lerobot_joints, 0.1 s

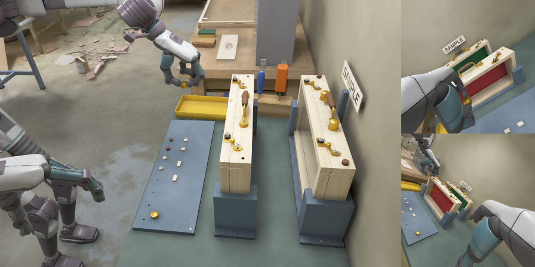R joints 74 99 -54 111 118 -34 -29, 619 -515 347, 25 15 -96, 84 46 29, 119, tips 21 -14 152, 30 130 154, 6 130 155. L joints 107 31 -81 107 51 -88 74, 747 -6 309, 0 0 -100, -100 0 0, 8, tips 24 -37 133, 26 -76 136, 8 -56 79. Torso joints 472. Base. Camera 952 -829 783, -16 77 -62, 99 15 -6
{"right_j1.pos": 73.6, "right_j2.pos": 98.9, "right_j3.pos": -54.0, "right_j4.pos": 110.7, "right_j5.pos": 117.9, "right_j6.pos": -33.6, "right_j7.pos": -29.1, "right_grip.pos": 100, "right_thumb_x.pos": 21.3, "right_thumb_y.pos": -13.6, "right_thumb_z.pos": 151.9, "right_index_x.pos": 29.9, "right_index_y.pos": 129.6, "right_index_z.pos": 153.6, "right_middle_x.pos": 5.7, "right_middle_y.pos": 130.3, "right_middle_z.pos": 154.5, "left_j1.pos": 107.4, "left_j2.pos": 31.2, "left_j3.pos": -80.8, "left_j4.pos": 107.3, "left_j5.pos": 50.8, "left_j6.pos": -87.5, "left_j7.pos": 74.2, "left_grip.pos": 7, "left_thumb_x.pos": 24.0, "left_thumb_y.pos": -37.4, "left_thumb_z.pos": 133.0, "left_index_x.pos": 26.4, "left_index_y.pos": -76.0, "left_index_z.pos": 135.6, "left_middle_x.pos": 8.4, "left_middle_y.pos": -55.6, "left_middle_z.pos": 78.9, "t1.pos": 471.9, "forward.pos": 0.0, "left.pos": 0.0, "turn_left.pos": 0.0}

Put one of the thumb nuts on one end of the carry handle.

{"right_j1.pos": 73.7, "right_j2.pos": 99.0, "right_j3.pos": -53.9, "right_j4.pos": 110.7, "right_j5.pos": 117.9, "right_j6.pos": -33.7, "right_j7.pos": -29.1, "right_grip.pos": 100, "right_thumb_x.pos": 21.2, "right_thumb_y.pos": -13.5, "right_thumb_z.pos": 151.9, "right_index_x.pos": 30.0, "right_index_y.pos": 129.5, "right_index_z.pos": 153.6, "right_middle_x.pos": 5.7, "right_middle_y.pos": 130.2, "right_middle_z.pos": 154.5, "left_j1.pos": 107.8, "left_j2.pos": 30.7, "left_j3.pos": -80.7, "left_j4.pos": 100.3, "left_j5.pos": 51.3, "left_j6.pos": -83.6, "left_j7.pos": 69.1, "left_grip.pos": 0, "left_thumb_x.pos": 24.6, "left_thumb_y.pos": -42.4, "left_thumb_z.pos": 131.3, "left_index_x.pos": 27.4, "left_index_y.pos": -70.0, "left_index_z.pos": 133.2, "left_middle_x.pos": 8.4, "left_middle_y.pos": -55.1, "left_middle_z.pos": 79.6, "t1.pos": 471.5, "forward.pos": 0.1, "left.pos": 0.1, "turn_left.pos": 0.0}
